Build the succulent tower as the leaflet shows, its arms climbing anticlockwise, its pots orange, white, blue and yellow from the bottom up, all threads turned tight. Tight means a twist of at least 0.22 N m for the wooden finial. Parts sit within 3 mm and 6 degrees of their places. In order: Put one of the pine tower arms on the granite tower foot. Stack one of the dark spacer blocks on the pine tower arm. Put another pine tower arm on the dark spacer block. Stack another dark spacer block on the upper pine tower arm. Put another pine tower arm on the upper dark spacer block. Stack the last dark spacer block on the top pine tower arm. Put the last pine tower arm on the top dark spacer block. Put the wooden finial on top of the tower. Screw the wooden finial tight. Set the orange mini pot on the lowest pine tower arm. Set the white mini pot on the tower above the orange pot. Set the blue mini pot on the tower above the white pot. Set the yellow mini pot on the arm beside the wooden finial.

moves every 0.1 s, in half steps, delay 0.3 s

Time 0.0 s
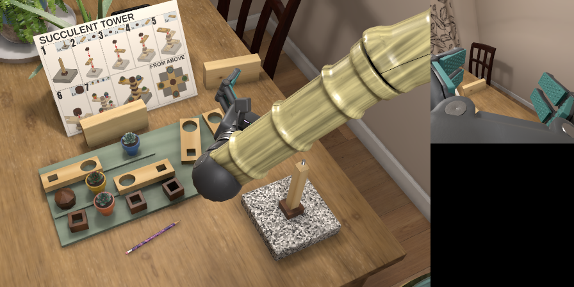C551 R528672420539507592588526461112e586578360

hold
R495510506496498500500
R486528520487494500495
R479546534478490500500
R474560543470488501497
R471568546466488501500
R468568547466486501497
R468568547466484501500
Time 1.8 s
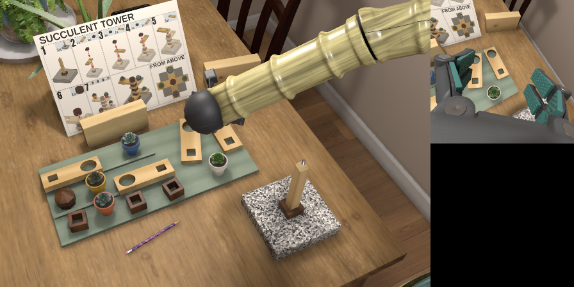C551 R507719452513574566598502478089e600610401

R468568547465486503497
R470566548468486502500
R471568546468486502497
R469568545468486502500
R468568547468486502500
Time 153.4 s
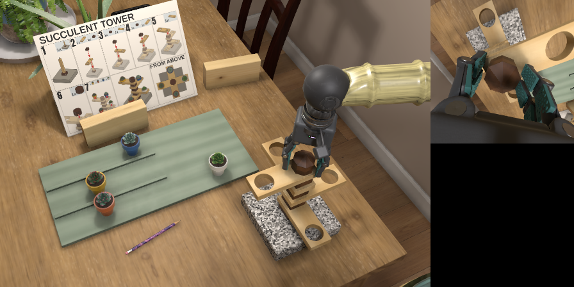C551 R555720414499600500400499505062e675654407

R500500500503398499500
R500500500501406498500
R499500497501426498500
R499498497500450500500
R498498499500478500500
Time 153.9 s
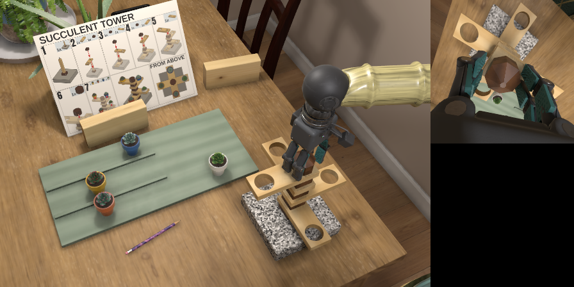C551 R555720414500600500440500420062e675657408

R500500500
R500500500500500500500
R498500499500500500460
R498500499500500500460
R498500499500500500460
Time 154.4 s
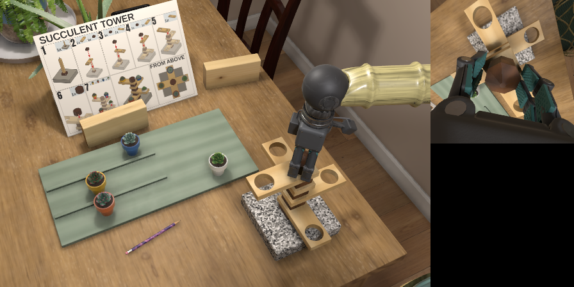C551 R556720414500600500467500406062e676658408

R500500500500500500460
R500500500500500500490
R500500500500500500490
R500500500500510500490e502506501
R500500500500530500500e502504501
R500500500500552500500
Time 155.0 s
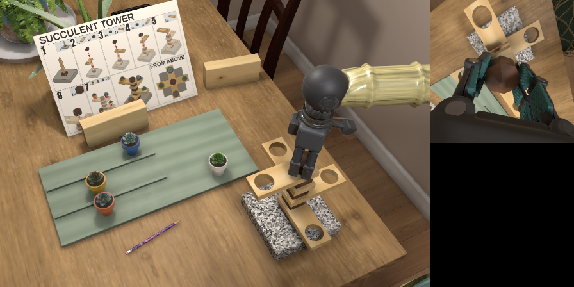C551 R555720413500600499467499406048e675658408

R500500500500576500500
R500500500499592502500
R500500500499598502500e502492496
R500500500497598501500
R500500500496598503500
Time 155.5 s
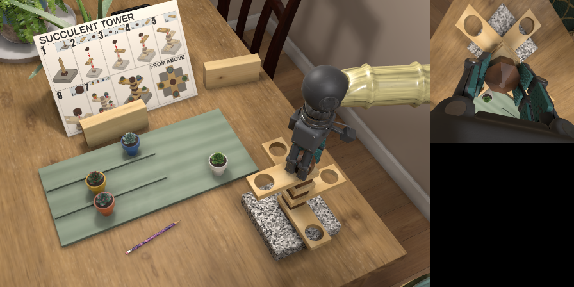C551 R555720414500600500427500431048e675656408

R500500500498600504500
R500500500498600504500e504492495
R500500500498598504500
R498500499498600504500
R498500499500602504500
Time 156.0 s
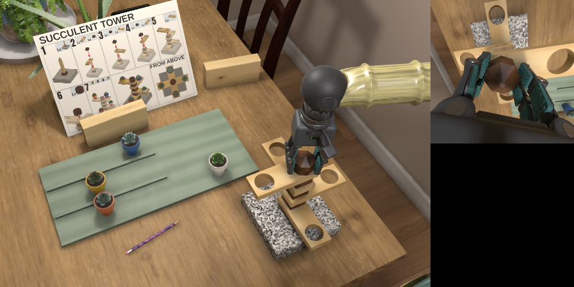C551 R555720414501600500402501519048e674652407

R498500499500604504500e505492494
R499500502501604503500
R499500502501604503500
R497500501501604503500e503488495
R499500502501602503500
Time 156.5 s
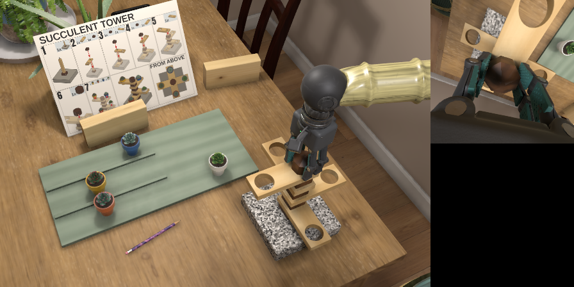C551 R556720413501600499461501592048e674648406

R499500502499602502500
R499500502499604502500
R499500502499602502500e501486494
R499500502499584502500
R499500502499562502500
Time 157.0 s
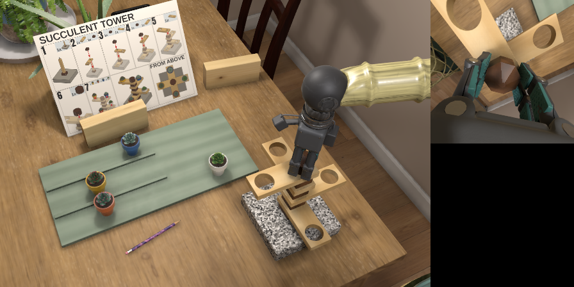C551 R556720413500600500555500583048e674643404

R499500502498544504500
R499500502498534504500
R499500502498540504500
R499500502498550504500
R499500502498556504500e504498495
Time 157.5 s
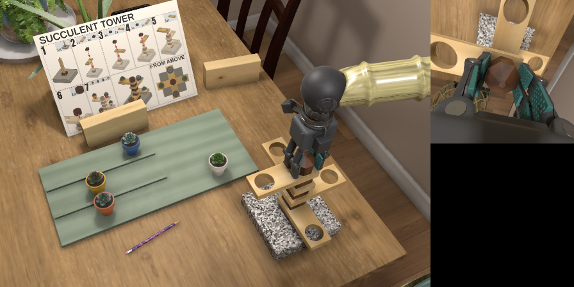C551 R555720413501600500594499533048e673640403

R499500502500556504500
R499500502500556504500
R499500502500558504500
R499500502500558504500
R499498502500556504500e504496495
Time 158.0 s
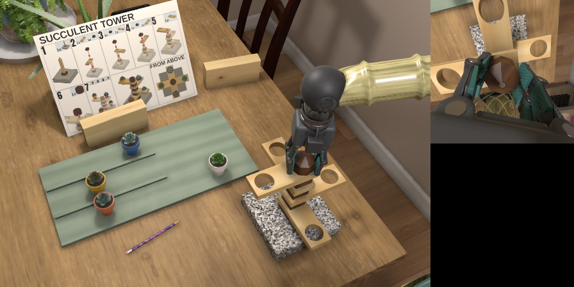C551 R555720413501600500599499485048e672637402

R499498502501556503500
R499498502501556503500
R499498502501546503500
R498500499500480500500
hold
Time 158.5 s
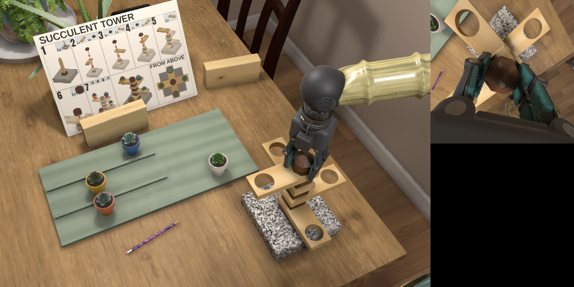C551 R555720413501600499578499437048e671634401

hold
hold
hold
R498500499500494500516
hold
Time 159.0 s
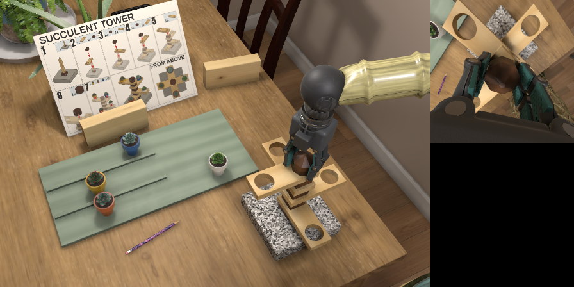C551 R555720413501600499579499438049e671634401

hold
hold
hold
hold
R496478494
R489456486
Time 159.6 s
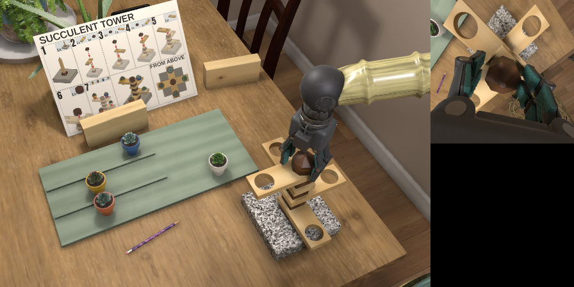C551 R555720413501600499580499440065e671634401

R473450469503498499500e479472497
R453460459504494497500e456466503
R433480469509484495500e423458512
R417496484514476494500e398458517
R410506494518472491500e386464520
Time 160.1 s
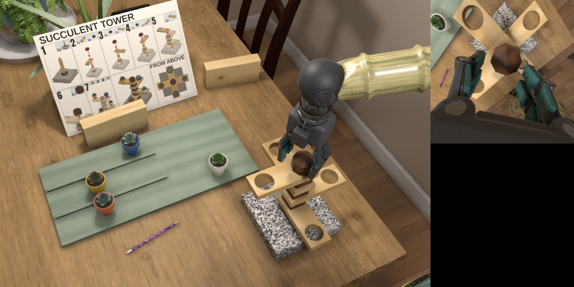C551 R550711408501600501581499442065e666628401

R411510501518470491500
R411514504519468494500
R411518504520468496503
R411520504520468496500
R411522504520468496500
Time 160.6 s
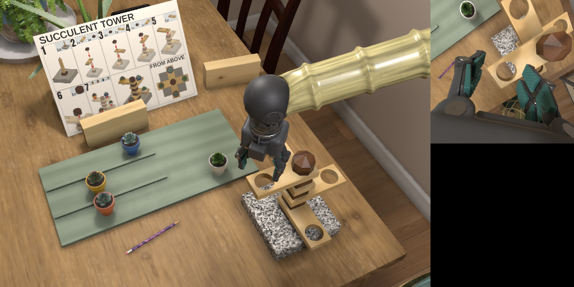C551 R526712406507598517594499466065e636618405

R411526504521468499500
R411528504522468500500e412504502
R411528504521468502500
R411532504521468503503
R411534505521468503500
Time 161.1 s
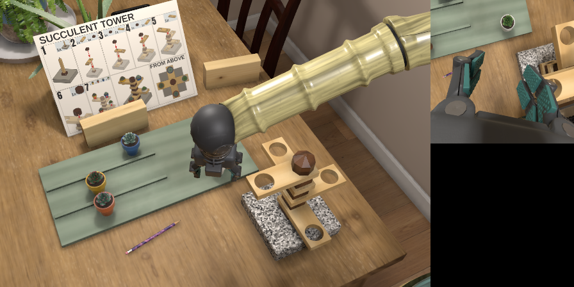C551 R502719408503593537600499495068e609617406

R411536504520468505500
R411538504521468508500
R413540504521468508500
R413544504521468508500
R411546505520468510500
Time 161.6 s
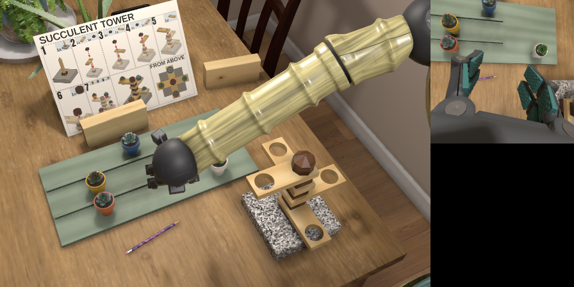C551 R477729409487585552597500525071e586621405

R411550505519468511500
R413550504518468513500
R416550504516468512500
R423548503515470510500
R441536502514478509500
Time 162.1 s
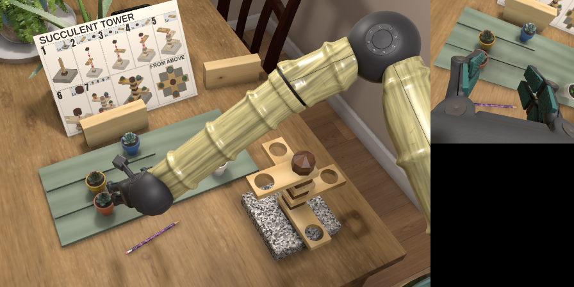C551 R452742410464573558585500552071e568631405

R462524501510484507500
R483512503
R497502505501498503500
hold
hold
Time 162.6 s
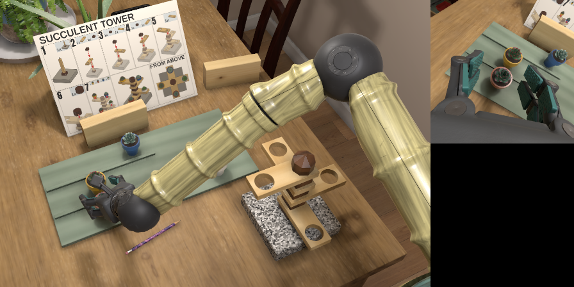C551 R438751410449565557574499567071e560642406

R496510513
R490520524500502500500
R490530529499504502500
R491532522499504502500
R497530512
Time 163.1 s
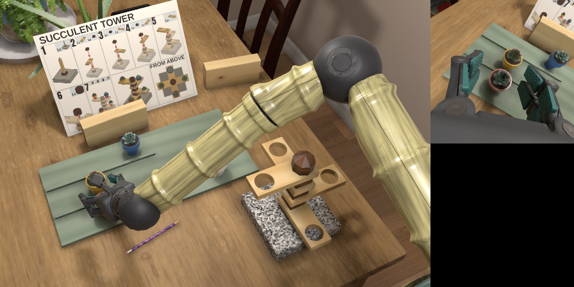C551 R437753413449564557575499567071e559644407

R498526504
R500522500
R501516498
R500508500
hold
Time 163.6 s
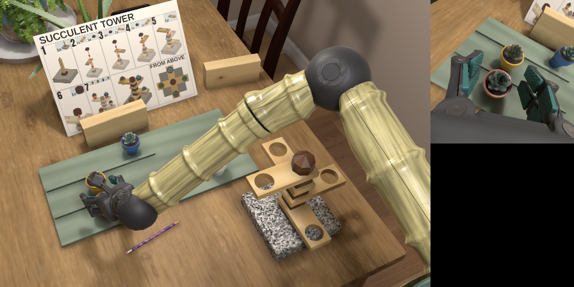C551 R436761416450564558576500565071e558651408

hold
R501498498500500500460
R501498498500500500460
R500500500500500500460
R500500500500500500460
R500500500500500500490
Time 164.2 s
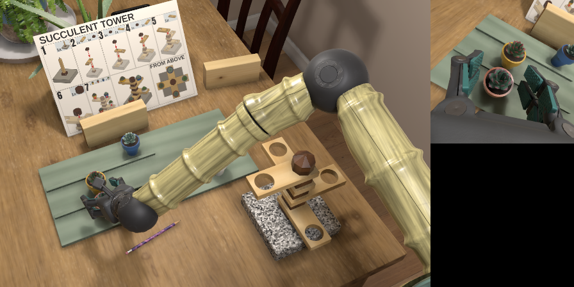C551 R436762416450564558576500565065e558652409

R500500500500500500490
R500500500500500500490
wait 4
R500480500
R501456498
R508438493500498500500
R520430483500494500500
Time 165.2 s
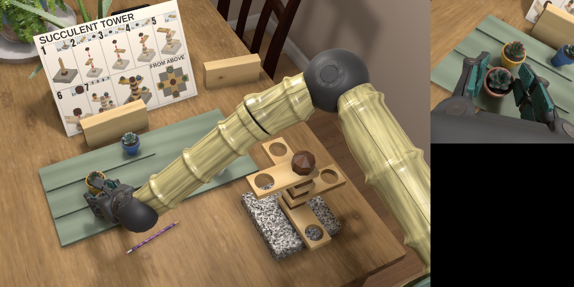C551 R436762416450564558576500565051e558651408

R538426472500486500500e554430495
R555426460501482498500e569426496
R563426453501480498500e580430499
R564426451500478500500e586434497
R566428452498476499500
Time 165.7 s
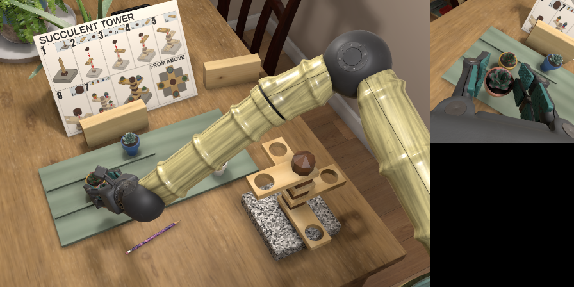C551 R442744412446564554571500571051e570635407

R569432454498476499500
R575434456500476500500
R578438458500476500500
R583444462498474499500
R586448464499472497500
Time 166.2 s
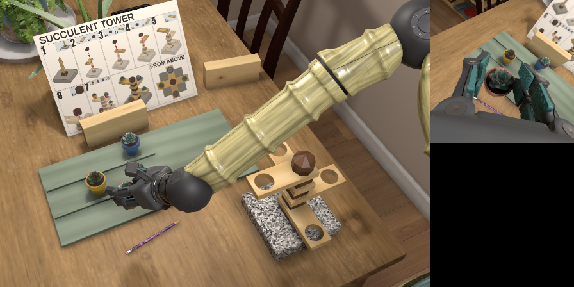C551 R461724398435564542554500584051e596618405

R592452467501470498500
R596458471500470500500
R599466475498468499500e623456444
R600470478498468499500e610444425
R596476480499472497500e595444419
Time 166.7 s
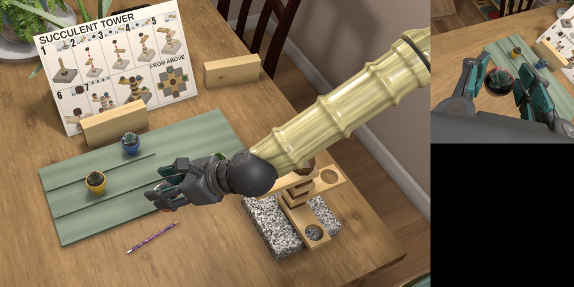C551 R484709388427564524531500595051e629607398

R590482484499474497500e571436410
R593490492501472498500
R602496496501470498500
R607504499499470497500
R606514505499470497500
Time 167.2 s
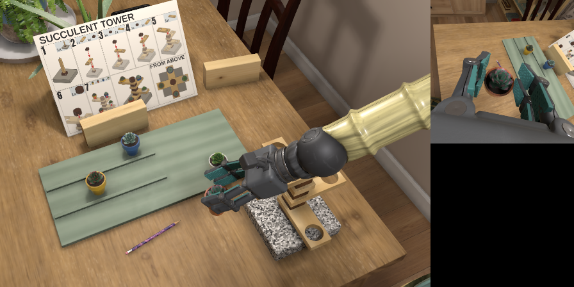C551 R511703383423564503504500600051e654593377

R604526515500470496500
R603534521500470496500
R597544520499472497500
R589556519501476498500
R572570517501480498500
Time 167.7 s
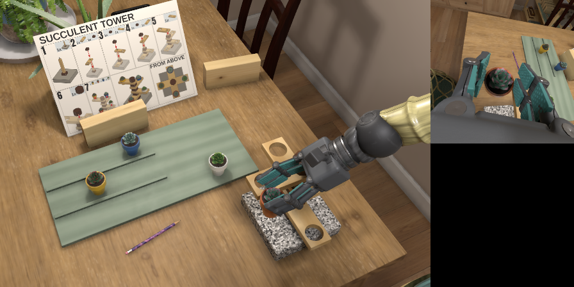C551 R540706384425564481476500597051e663585360

R549580513499486497500
R527586509499492497500
R511588505501496498500
R505574503
R502554501
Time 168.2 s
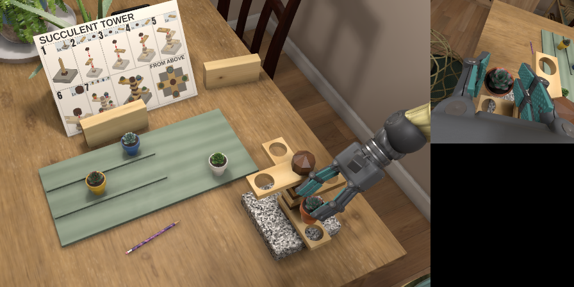C551 R559724387430564467458501591051e668596372

R500530500
hold
hold
hold
hold
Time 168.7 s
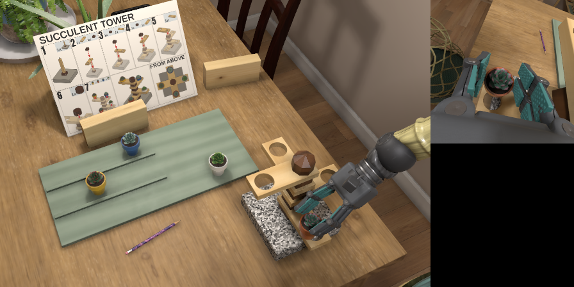C551 R560739388431564467457501590051e668605382

R516508508
R531516518e521512499
R528526516e518524509
R514536509e507528521
R503538504
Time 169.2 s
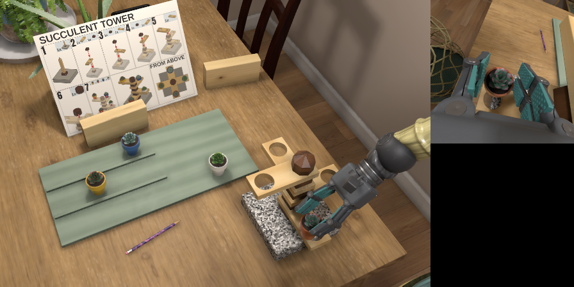C551 R562740389431564467457500590051e671607382

R500532500
R500524500
R500518500
R500516500
R499514497
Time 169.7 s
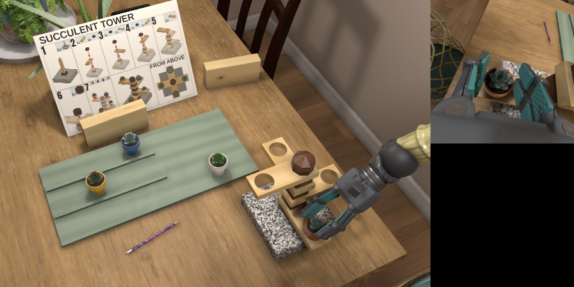C551 R565749391431564467457501590051e672614388

hold
hold
R500500500
hold
hold
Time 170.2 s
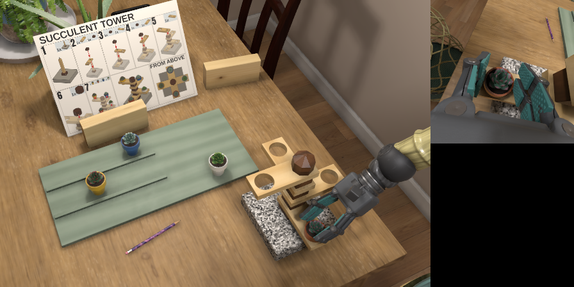C551 R565752391431564467457501591051e672616389

hold
hold
hold
hold
hold
R500500500500500500513
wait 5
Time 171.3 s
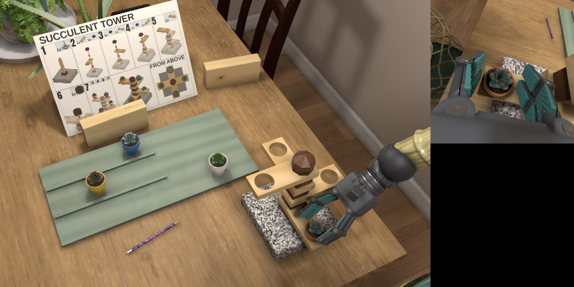C551 R565752391431564467458501591064e672616389

R500478500
R503454499
R507432499
R512420503
R516416508
R518416509
R520414510
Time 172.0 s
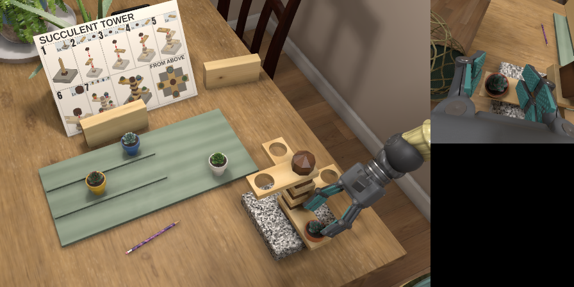C551 R567738392431564467458500591064e672604378

R518412513
R512414526500500500500
R504418542500502500500
R494434568500504500500
R482452587500506500500e473494514
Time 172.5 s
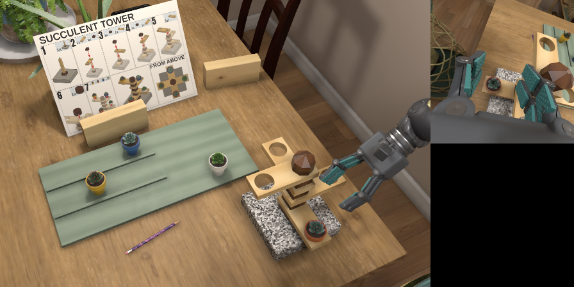C551 R572715396431564468458500591064e671588358

R468472598498508499500e466508541
R455488601500508500504e459514556
R445504595500510500500
R436516587499510502500
R427530578501510503500
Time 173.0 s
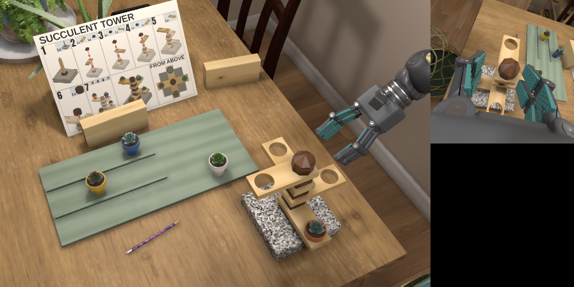C551 R566703419430565471463501593068e662586362

R421540571502512501500
R420546559502512501500
R416552548502510501500
R415560538502510501500
R416568530502510501500
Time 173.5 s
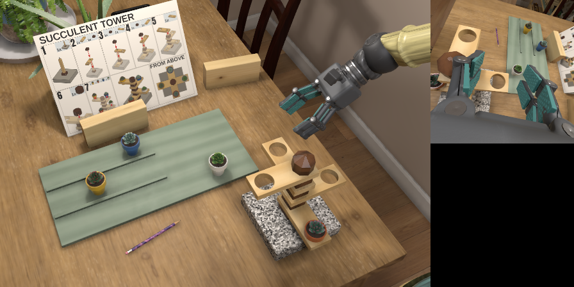C551 R547712439427565477471501596068e646594381

R416572521501508503500
R417570515501508503500
R421570512502508501500
R429564510502508501503
R445550504
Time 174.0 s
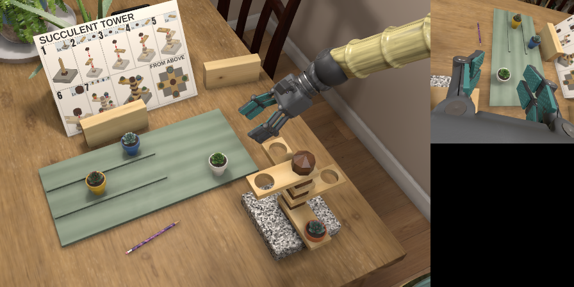C551 R524730447426564482478501597068e630608398

R465534503502504501503
R484516501
R494504499
hold
hold
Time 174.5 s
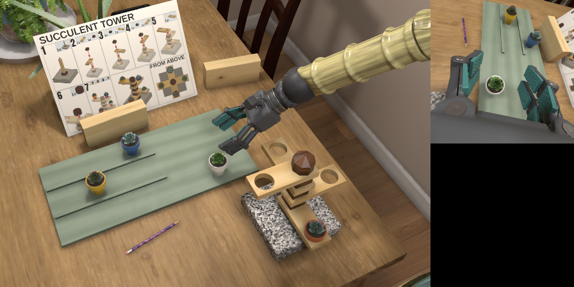C551 R512741449425565486481500598071e622617406

hold
hold
R498502499
hold
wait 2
R494508499500488500500
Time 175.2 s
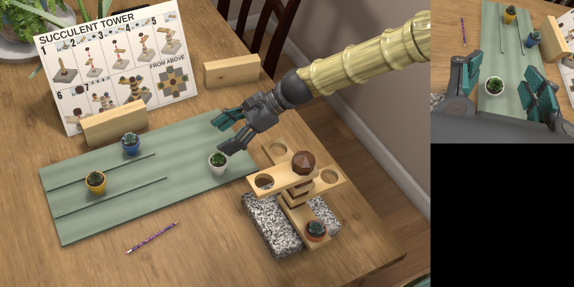C551 R511742449425564486481500598071e622617406

R488518497500476500500
R486526497500472500500
R487528498500470500500
R490532497499478502500
R495542497500488500500
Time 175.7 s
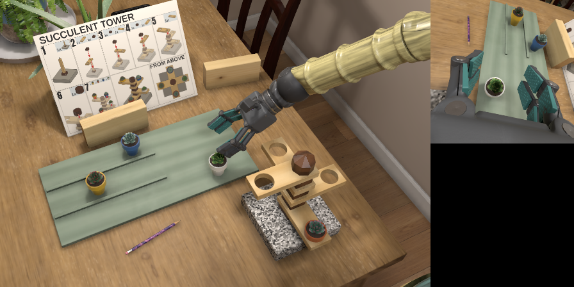C551 R509745449428564475468500595071e616621409

R498546499500496500500
R500542500
R500538500
R500532500
R498526499
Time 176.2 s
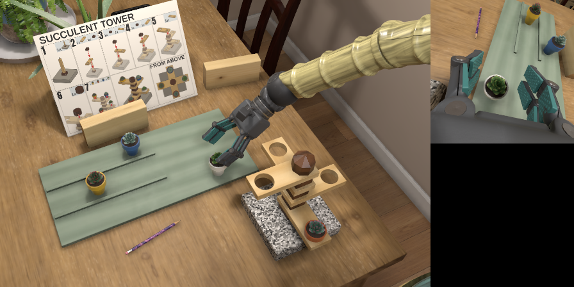C551 R508756448431564467457500590071e611630414

R498518499
hold
R500502500
R500498500500500500460
R500500500500500500460
